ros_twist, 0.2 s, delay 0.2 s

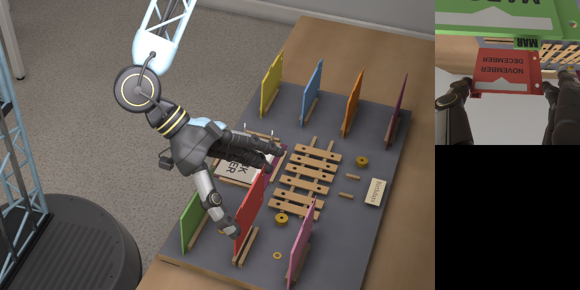R 687 -194 153, 75 -9 -66, 11 99 0, 145, tips 0 -85 176, 30 107 171, 0 83 179, -30 107 171. Camera 867 -978 1002, -21 71 -67, 96 28 -1

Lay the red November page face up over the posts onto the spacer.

twist: {linear: {x: 0.017, y: 0.136, z: 0.000}, angular: {x: -0.01, y: 0.66, z: -0.22}}
gripper: {position: 0.131}
thumb: {thumb_x: 0.000, thumb_y: 0.000, thumb_z: 0.000}
index: {index_x: 0.000, index_y: -0.013, index_z: 0.004}
middle: {middle_x: 0.000, middle_y: 0.000, middle_z: 0.000}
ring: {ring_x: 0.000, ring_y: -0.013, ring_z: 0.004}
